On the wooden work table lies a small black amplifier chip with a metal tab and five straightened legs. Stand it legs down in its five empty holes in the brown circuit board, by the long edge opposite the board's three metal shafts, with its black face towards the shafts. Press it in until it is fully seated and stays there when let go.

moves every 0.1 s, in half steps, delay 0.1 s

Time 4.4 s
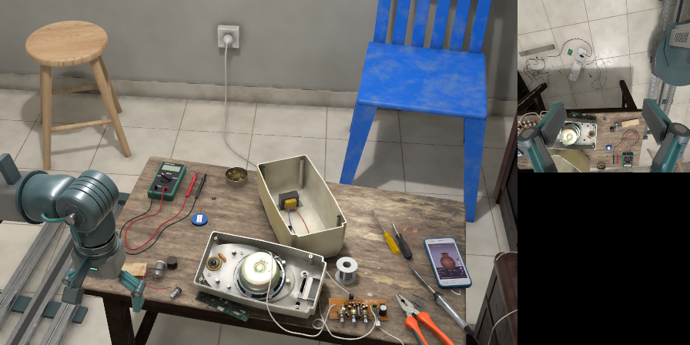C540 R442739449500600500402500521096e420689458

hold
B503500500
B511500500
B523500500
B534500500
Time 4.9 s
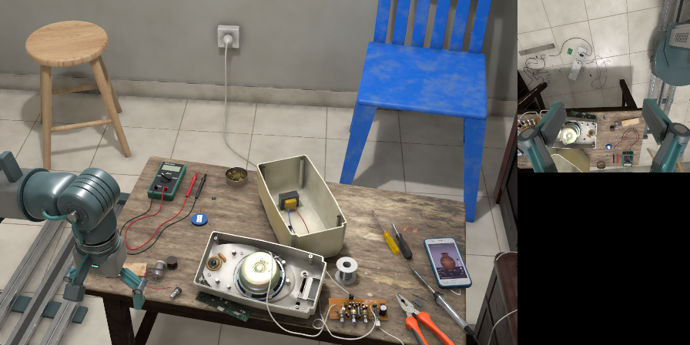C540 R442739451500600500402500521096e420689460

B544500500
B552500499
B559500499
B563500500
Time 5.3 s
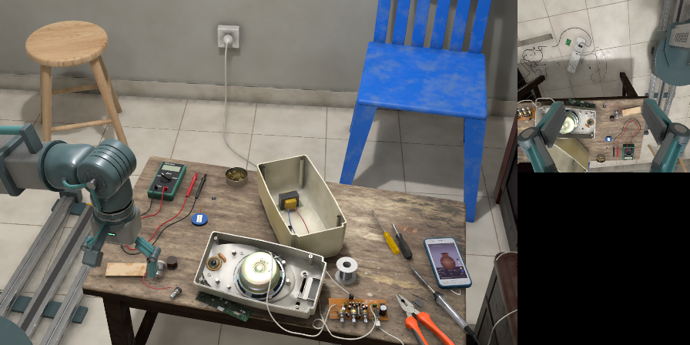C540 R446739471500600500402500521096e424689477

B565500500
B566500499
B565500499
B562500500
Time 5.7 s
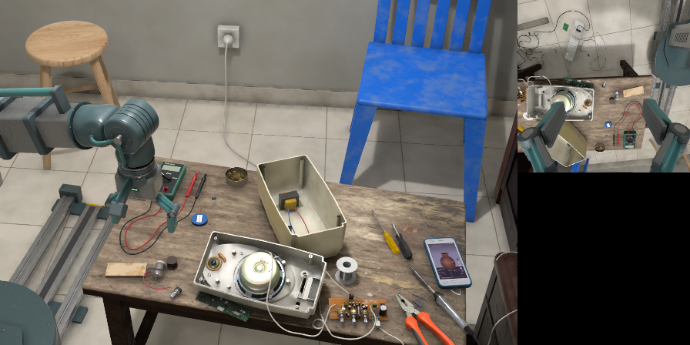C540 R452739498500600500402500521096e430689505

B556501500
B548501500
B540500500
B530500500
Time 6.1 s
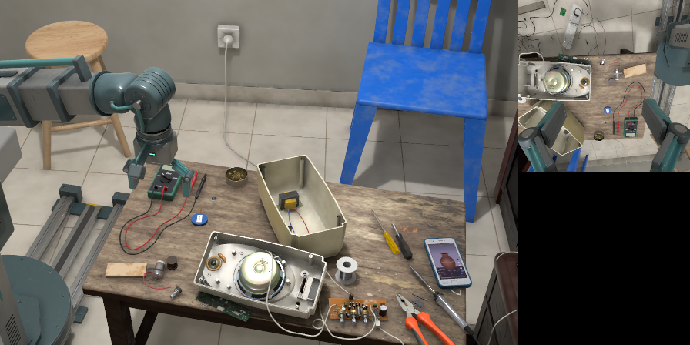C540 R457739522500600500402500521096e435689529

B519500500
B508500500
hold
hold
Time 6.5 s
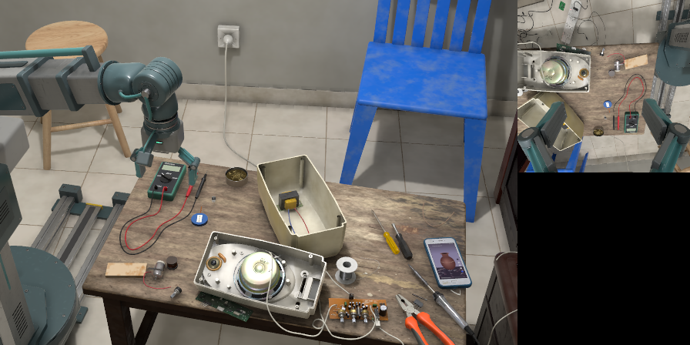C540 R459739528500600500402500521096e437689538

R502512510500500500460 B501500500
R505526522500498500460
R510550543500496500460
R514570558500494500460
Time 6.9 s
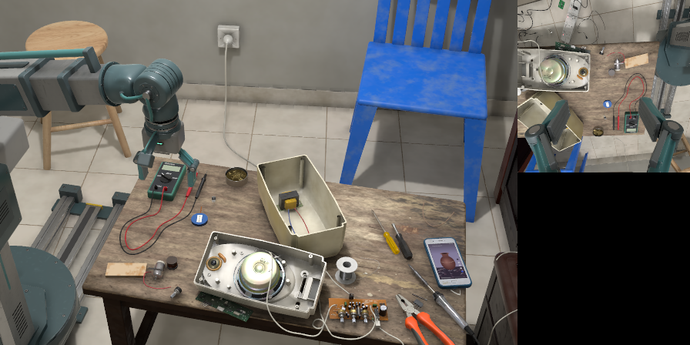C540 R459741531500600500402500521083e437690539

R518588573500494500460
R519598585500492500460
R520602587500492500474
R520602587501492498500
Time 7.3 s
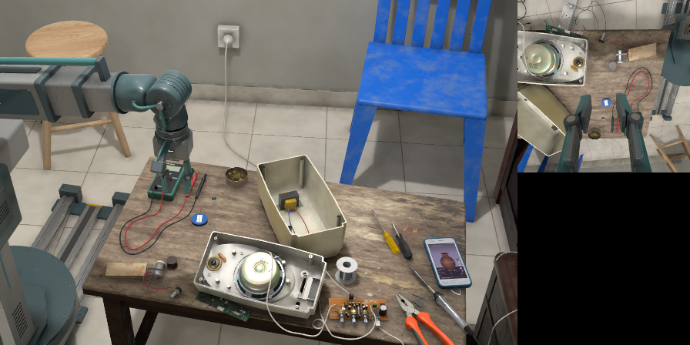C540 R462756543500600500401500517026e439701549

R520602587501492498500
R520602587501492498500
R520604587500492500500
R520604587502492501500
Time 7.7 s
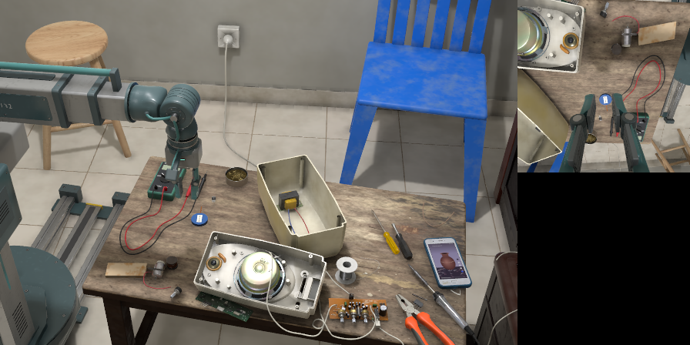C540 R465773557500600500401500512022e440716561

R520604587502492501500
R519602589501492498500
R520598590501492498500
R521592595501492498500
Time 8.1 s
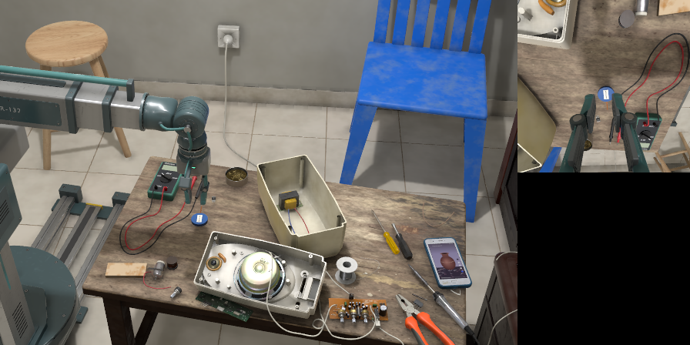C540 R469791572500600500400500508022e444730573

R524580601500492500500
R525568608500492500500
R527554613502492501500
R524544610503492499500
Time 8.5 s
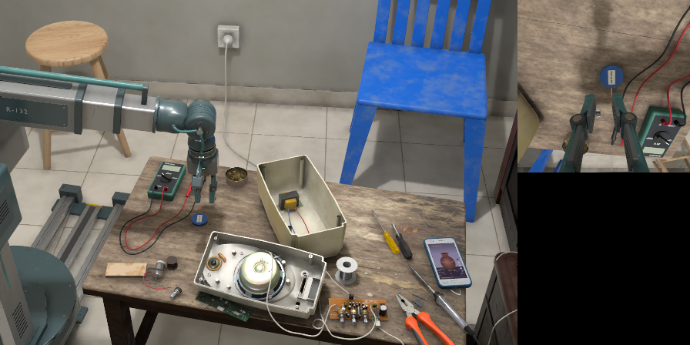C540 R472804589500600499400500503022e447742587

R520530592
R514522567501496498500
R508512537
R505506518
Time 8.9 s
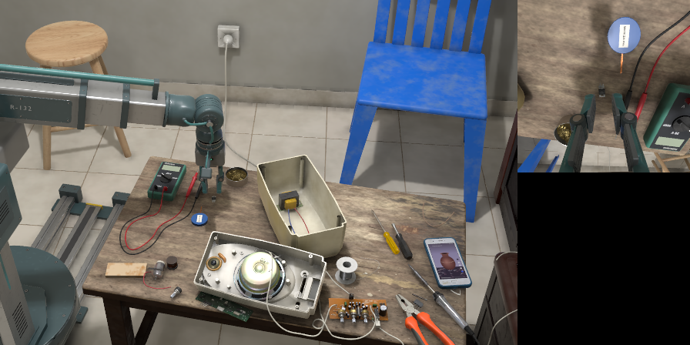C540 R476809603500600500400500500022e451747600

hold
hold
hold
R500504500
R501512498
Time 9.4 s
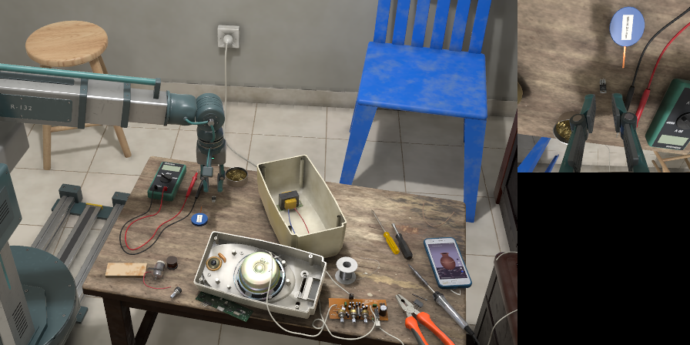C540 R476809605500600500400500500022e451748602

R501522498500498500500
R501528498
R500528500
R500526500
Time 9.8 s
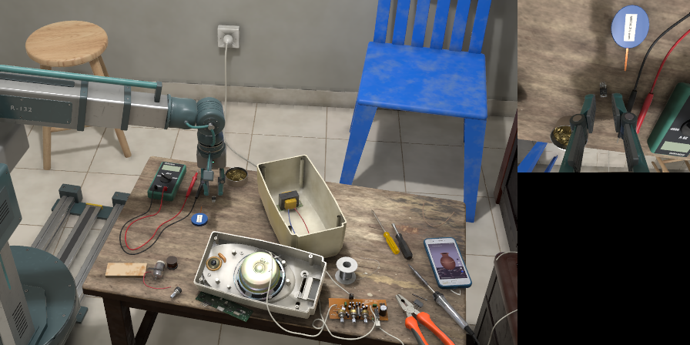C540 R476813605501600500400501499022e452750601

R500518500
R500510500
R500504500
hold
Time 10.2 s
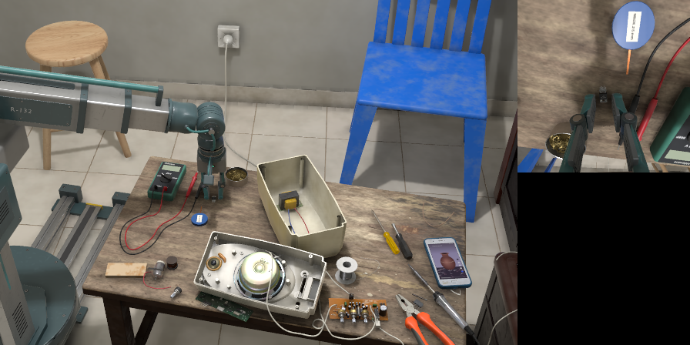C540 R476816605500600500400500499022e452753601

R500500500500500500485
R500500500
hold
hold
hold
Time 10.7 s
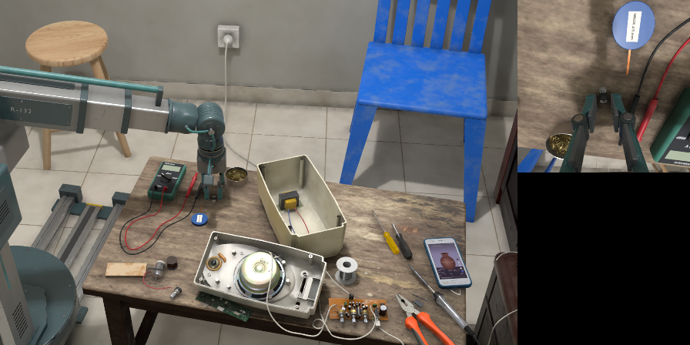C540 R476816605500600500400500499010e452753601

hold
hold
R500500500500500500497
R500500500500500500497
R500500500500500500497
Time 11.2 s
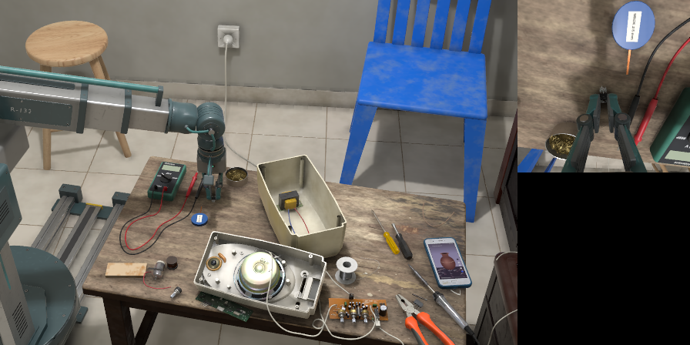C540 R476816605500600500400500499009e452753601

R500500500500500500497
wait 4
R500492500
R502478501
R508452502500498500500
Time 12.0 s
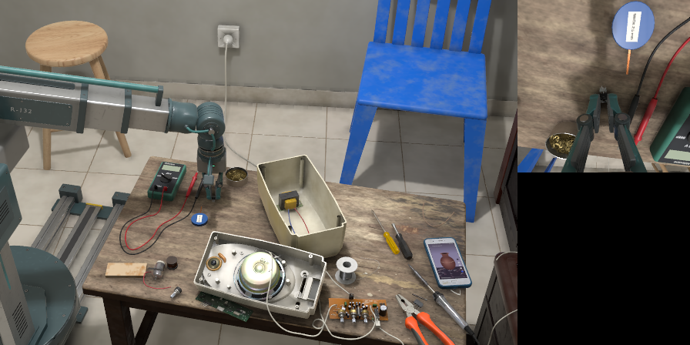C540 R476815605500600500400500499009e452753601

R517426502500496500500
R530400503500494500500
R540386504500492500500
R554384508500490500500
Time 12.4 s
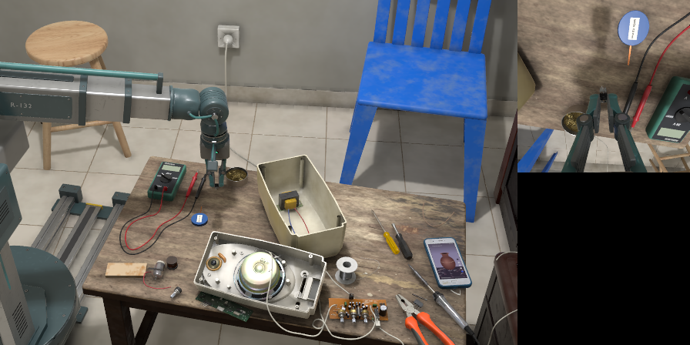C540 R479803605501600500400501497009e454744602

R566396510500490500500
R590422513500490500500
R608452515499490502500
R627476518499490502500
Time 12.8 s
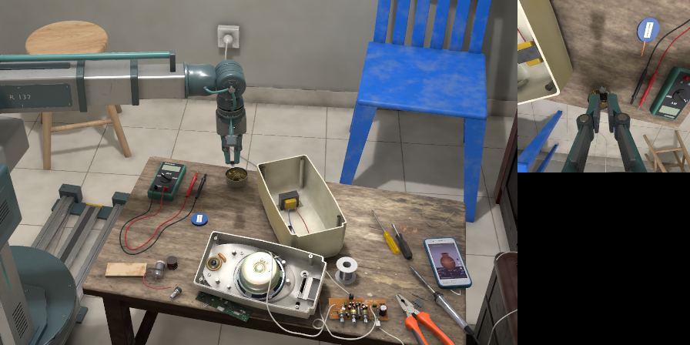C540 R493786607500600500400500490009e468728604

R635490519500490500500
R640498519500490500500
R642500518500490500500
R642500518500490500500
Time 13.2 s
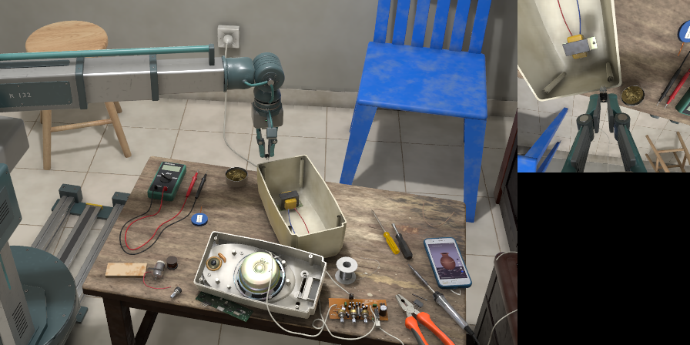C540 R513785610500600500401500485009e485727606

R642502520501490498500
R638506518501490498500
R632514518501490498500
R615538516500490500500
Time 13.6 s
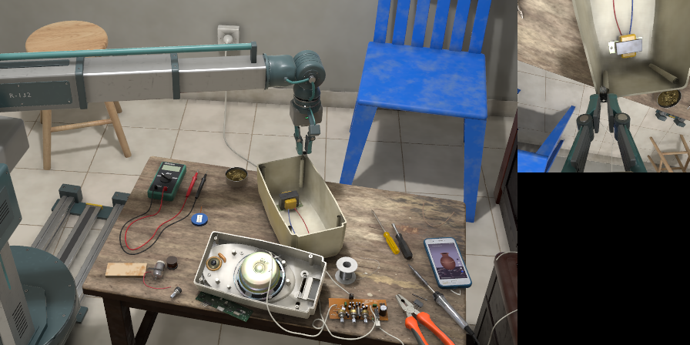C540 R536785613500600500402500479009e509727610

R596564513500490500500
R575596510500490500500
R558614508501490498500
R544616506501490498500
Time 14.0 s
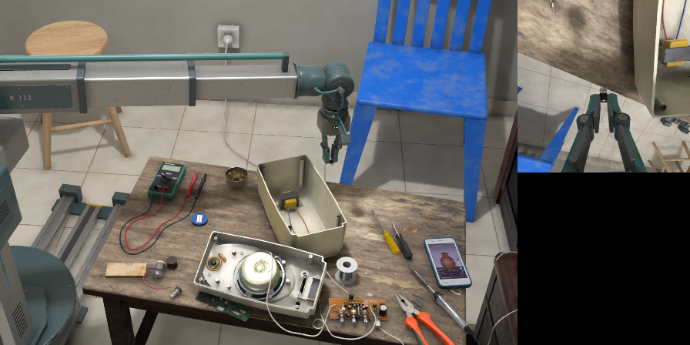C540 R553799616500600500404500473009e529740612

R533606505
R523580502500496500500
R513556502500498500500
R506532501
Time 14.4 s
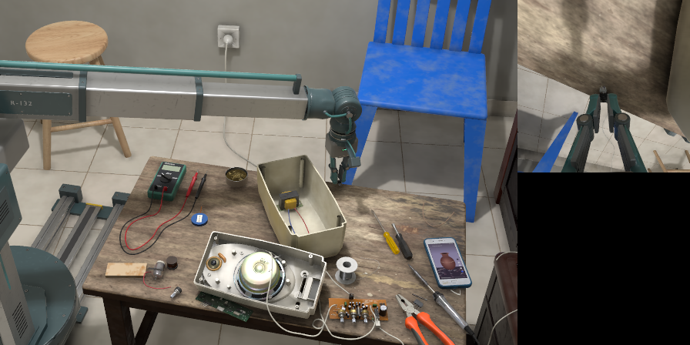C540 R558813616500600500405500470009e533751613

R502516501
hold
R500504500500500500513
hold
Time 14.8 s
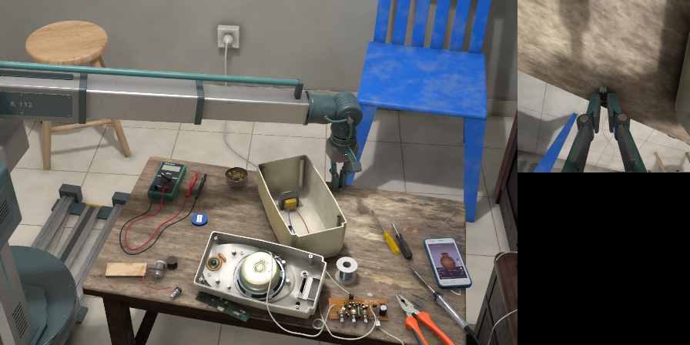C540 R558816617500600500405500470009e534755613

hold
R500500500
hold
hold
hold
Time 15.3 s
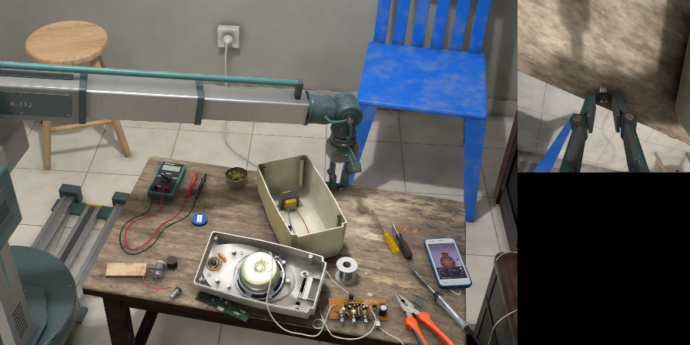C540 R558816617500600500405500470022e534755613

R501498498495500497500
R501496498488500497500
R500494496477500493500
R500492496467500490500
R502492496458498486500
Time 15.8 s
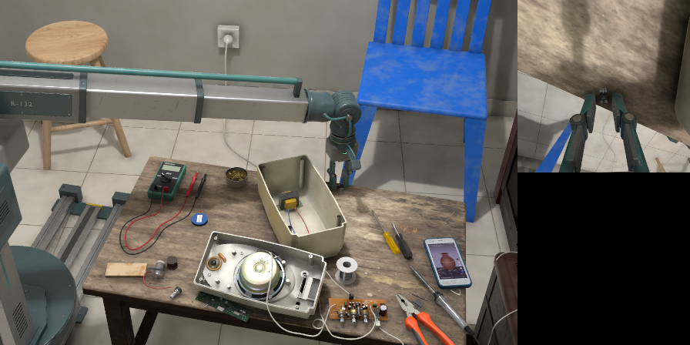C540 R558816616502600495405500470022e533755616

R500494500454500484500
R500496500452500483500
R499496502452500485500
R501496503452500485500
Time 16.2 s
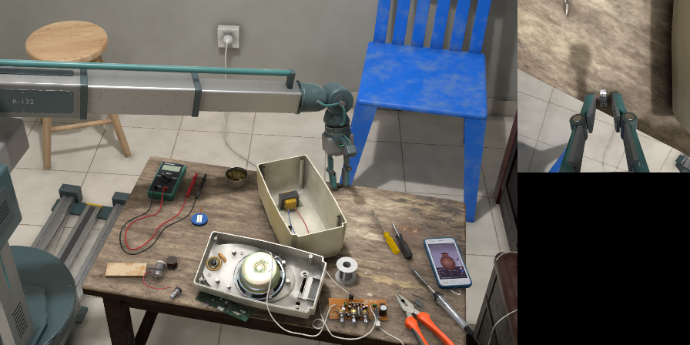C540 R558815616510595470405500469022e529756627

R500498504452500485500
R500498504452500485500
R498500504452500485500
R498500504452500485500
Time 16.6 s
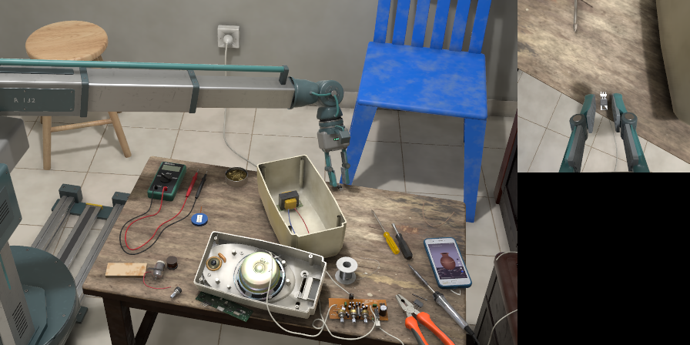C540 R558814616517582446405500469022e525763640

R498500504452500483500
R500502504452500483500
R500502504452500485500
R499502502452500485500
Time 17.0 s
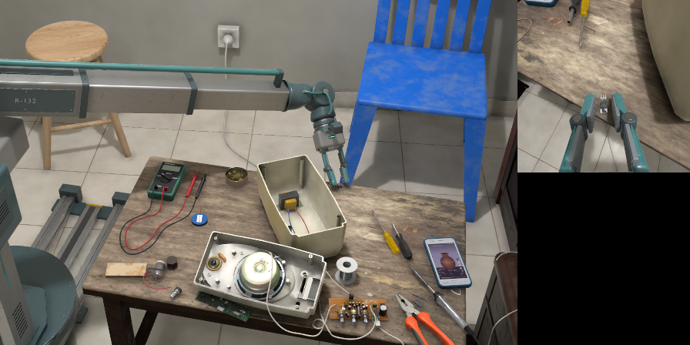C540 R558814617524563426405500470022e521773651

R498504504452500485500
R498504504452500485500
R498506504452500485500
R500506504452500485500
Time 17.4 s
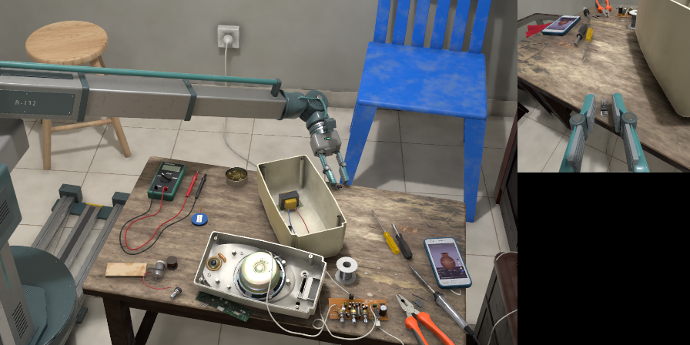C540 R558815617528538412405500470022e520786659

R499508506453500486500
R499508506460500487500
R497508505468500489500
R498506504479500492500
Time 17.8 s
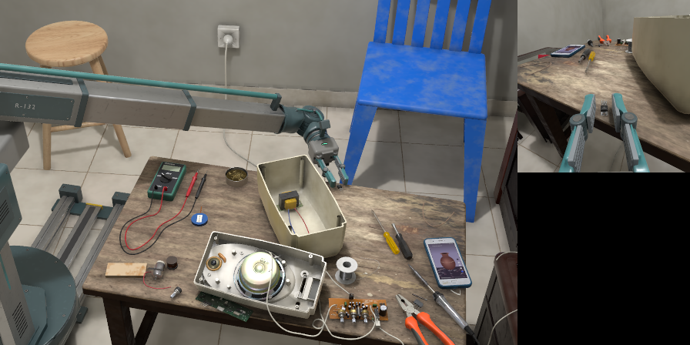C540 R558816618530511405405500470022e519801663

R499506502487500496500
R500504500
hold
hold
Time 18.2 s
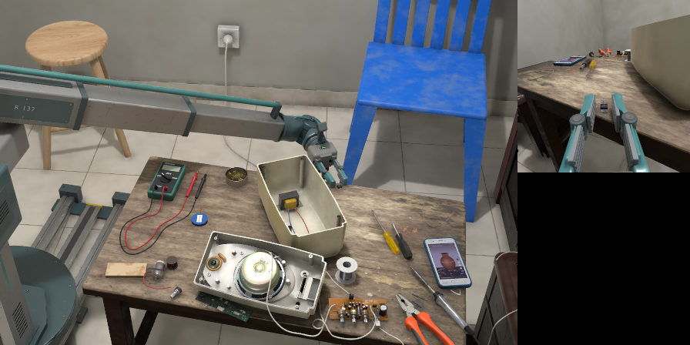C540 R557817618531500405405500469022e519807664

hold
R500502500
R500502500500500500478
hold
R500502500
hold
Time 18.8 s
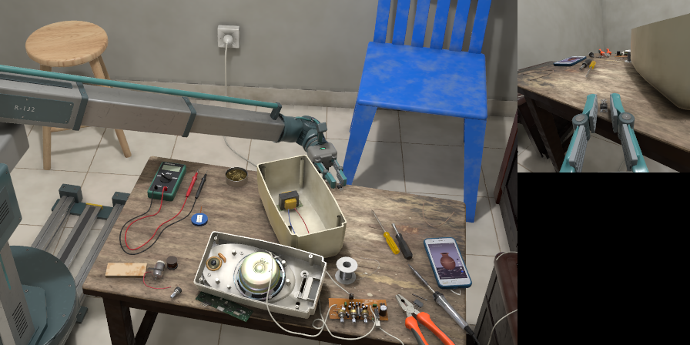C540 R557817618530500405405500470012e519808664

hold
hold
R500500500
R501492498502500501500
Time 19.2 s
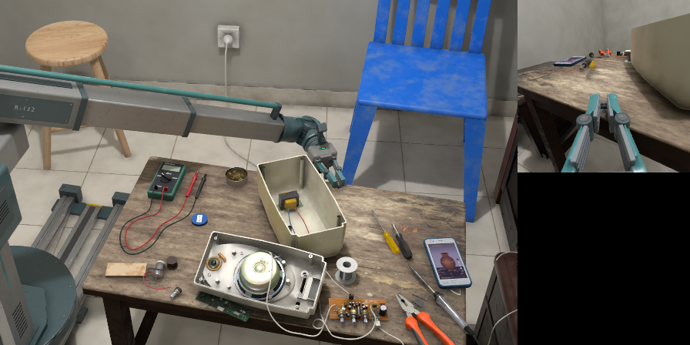C540 R557817618531500405405500469009e519808664

R502480496505500503500
R502458487512502503500
R502440477522504506500
R503428466533506510500
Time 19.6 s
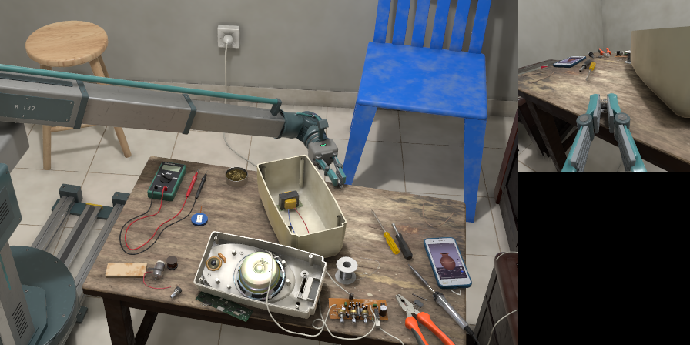C540 R558813617530504405405500470009e519804663

R506420456541506511500
R505418449545506513500
R507422441548508512500
R507434426548508512500
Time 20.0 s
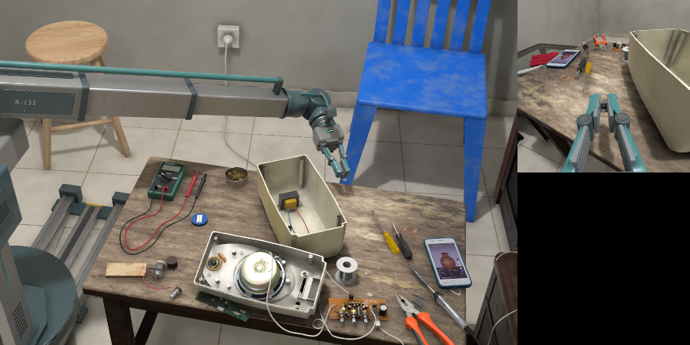C540 R559800610525527407404500474009e521781656

R508448410550510511500
R508464388548510510500
R511478374548512510500
R511488363548512510500
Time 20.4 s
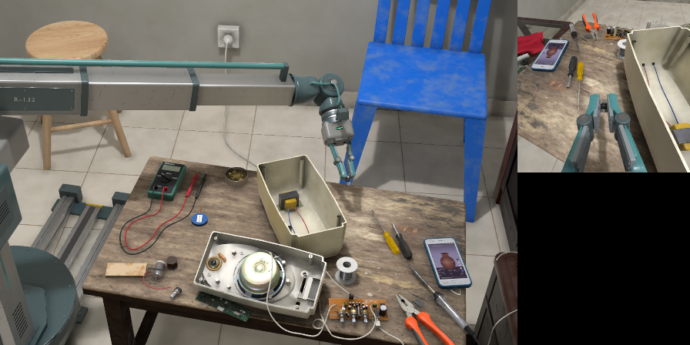C540 R560792592516557419402500480009e527755632

R510492360549512509500
R509492358548512506500
R509492358548512506500
R510494356548512506500
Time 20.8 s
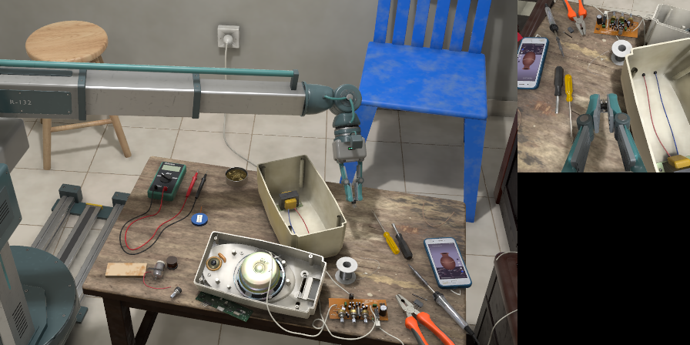C540 R562790571509575435401500486009e531746610

R510494356549512504500
R508496357549512504500
R508496357550512502500
R508502357548512501500
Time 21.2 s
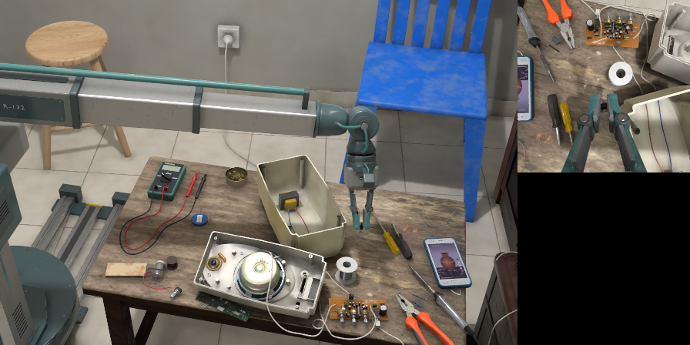C540 R564790547503591458400500493009e537737577

R507510359548512501500
R506526365547512500500
R504540377545510500500
R503558403537508498500
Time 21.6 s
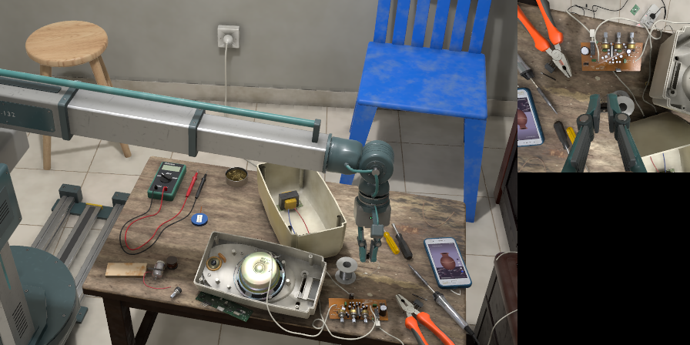C540 R565792524500599485400500500009e540734542

R503566430528506498500
R501560461
R503544481
R500526496502502501500
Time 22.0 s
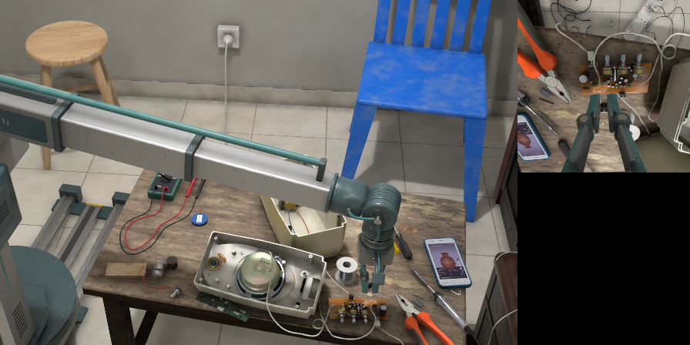C540 R565802513500600500400500503009e541742521

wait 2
R500500500500500500500
R500500500
hold
R499502502
R500506504
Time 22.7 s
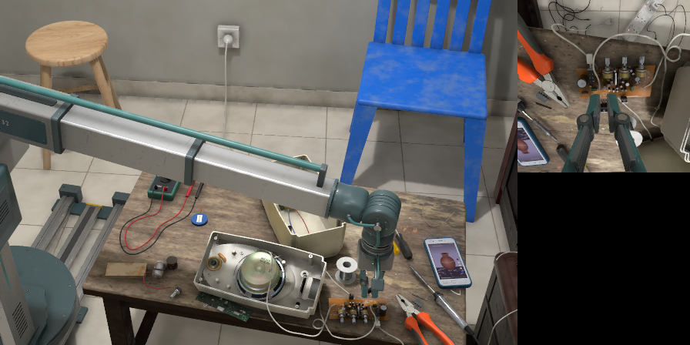C540 R565804513500600500400500504009e542745520

R499512506
R500520509
R499524511
R500524509
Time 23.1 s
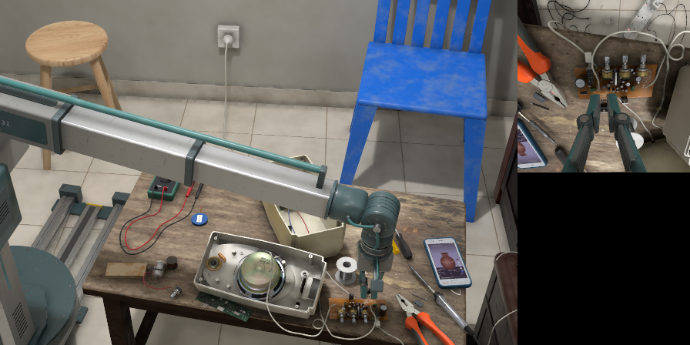C540 R565807514500600500400500504009e541746521

R499522506
R499516502
R500512500
hold
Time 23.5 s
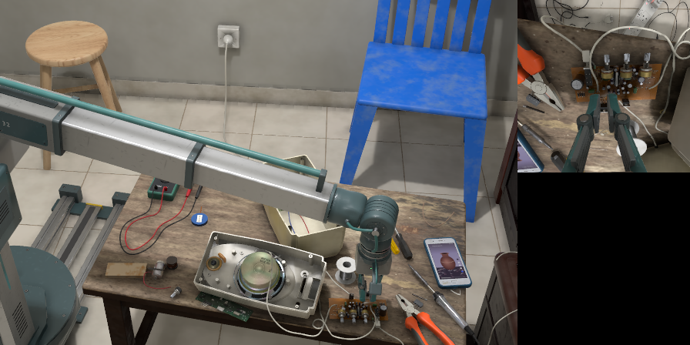C540 R565810515500600500400500504009e541750522

hold
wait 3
R500500500501500498500
R500502500
hold
